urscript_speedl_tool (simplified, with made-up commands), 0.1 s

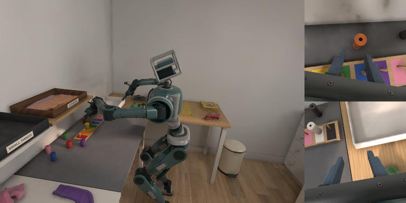R -245 589 1612, -58 81 7, 13 0 99, 52. L -497 658 1296, -51 82 25, 44 0 90, 42. Base. Camera 732, 2 35 94, 100 -6 0

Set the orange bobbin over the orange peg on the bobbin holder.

right: speedl(in_tool([0.000, 0.000, 0.000, 0.00, 0.00, 0.00]), a=5)
right: rq_move(133)
left: speedl(in_tool([0.037, 0.010, 0.049, 0.00, 0.00, 0.00]), a=5)
left: rq_move(157)
set_base([0.000, 0.000, 0.00])
